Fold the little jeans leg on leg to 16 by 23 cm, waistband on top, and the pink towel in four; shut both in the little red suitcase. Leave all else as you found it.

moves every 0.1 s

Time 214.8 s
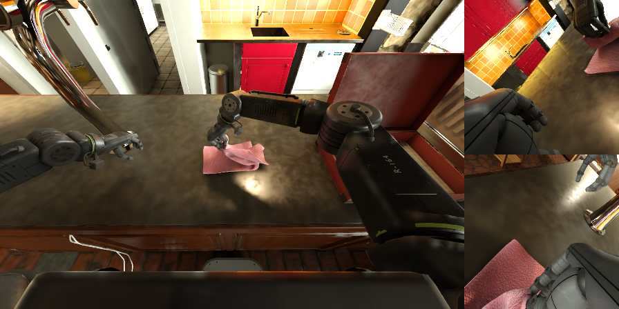C552 R488619349520598501402520492001t513524604i518538604m503537604r489538603l477540592e562557310 L415606334507598516459517411033t513483605i517438605m503438605r490438602l477436592e371551240 E500552

R489526498501501497500
R492525498
R495522498500500498500
R498519498500500498500
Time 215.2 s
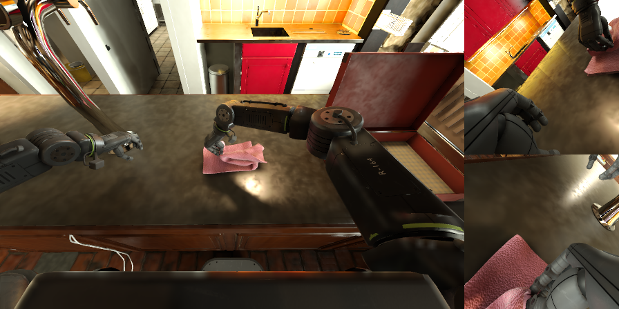C552 R485627349523597501403523493001t513524604i518538604m503537604r489538603l477540592e556560310 L415605334507598516459517411033t513483605i517438605m503438605r490438602l477436592e371551240 E500552

R499514499
R500511499
R501506499
R501502498501500500500
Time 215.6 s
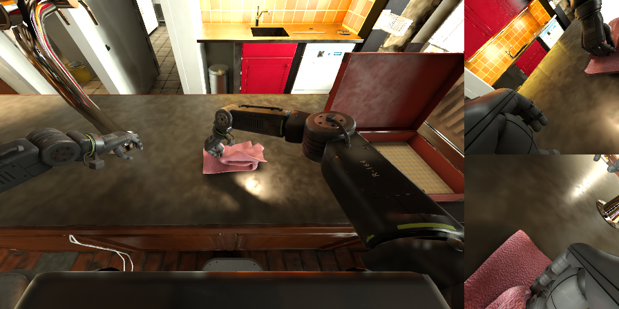C552 R485631349524597501403524493001t513524604i518538604m503537604r489538603l477540592e554563309 L415605334507598516459517411033t513483605i517438605m503438605r490438602l477436592e371551240 E500552

R501500498
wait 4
R502499499
R503499499
hold
